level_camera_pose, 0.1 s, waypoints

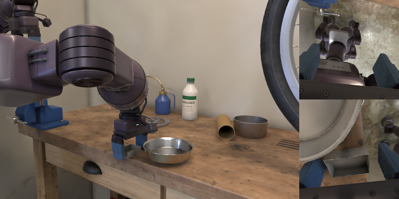R -59 321 836, -1 100 0, -61 -1 -79, 94. L -427 11 997, 0 100 0, 79 0 -61, 94. Camera 335, 0 19 98, 100 0 0
R485580459499600500439499421094 L393503499500600500579500439094

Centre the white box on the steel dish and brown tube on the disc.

R485580459499600500440499420061
